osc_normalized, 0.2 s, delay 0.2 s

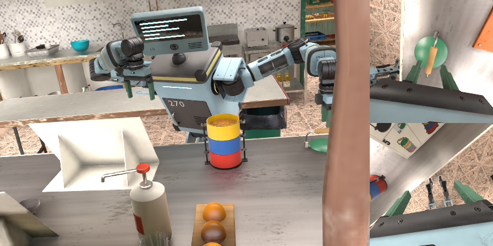R 432 -2 253, 0 0 -100, 0 -100 0, 110. L 170 692 110, 0 -1 -100, 89 46 0, 47. Base. Camera 1458 906 659, -76 -52 -38, -52 85 -11

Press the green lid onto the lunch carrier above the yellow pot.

[0.000, 0.000, 0.000, 0.000, 0.000, 0.000, -1.00, -0.006, 0.003, -0.079, 0.000, 0.000, 0.000, 0.15, 0.000, 0.000, 0.000]
